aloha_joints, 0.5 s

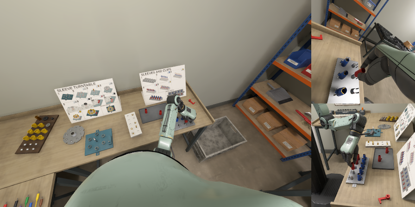R joints 32 19 88 -39 -99 74, 476 -392 95, -1 -3 -100, -42 -91 3, 5, tips 19 40 148, 21 74 150, 8 53 76, -14 51 68. Torso joints 761. Base. Head -17 52. Camera 102 -23 884, 59 -18 -79, -29 -96 0
[0.550, 0.337, 1.537, -0.682, -1.734, 1.293, 0.04, 0.019, 0.040, 0.148, 0.021, 0.074, 0.150, 0.008, 0.053, 0.076, -0.014, 0.051, 0.068, 0.761, 0.000, 0.000, 0.000, -0.298, 0.908]

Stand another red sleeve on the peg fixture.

[0.548, 0.330, 1.506, -0.684, -1.703, 1.316, 0.00, 0.020, 0.047, 0.146, 0.022, 0.067, 0.148, 0.008, 0.053, 0.076, -0.014, 0.051, 0.067, 0.761, 0.000, 0.000, 0.000, -0.298, 0.908]
